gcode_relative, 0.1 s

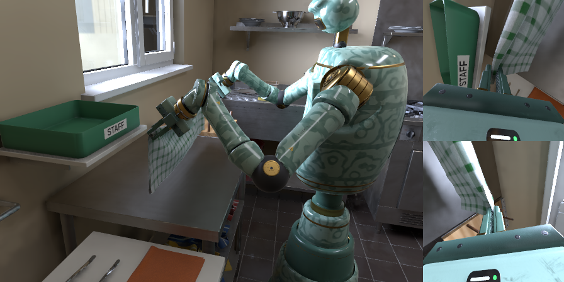R 585 -301 1112, 76 1 -64, 64 0 76, 4. L 587 296 1112, 76 -1 -64, -64 0 -76, 12. Base. Camera 204 1117 1413, 22 -91 -34, -97 -24 3

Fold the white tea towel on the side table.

T1 G91 G1 X4.7 Y0.7 Z-8.2 A0.0 B0.0 C0.0 S0.0
T2 G91 G1 X4.3 Y-0.1 Z-7.7 A0.0 B0.0 C0.0 S0.0
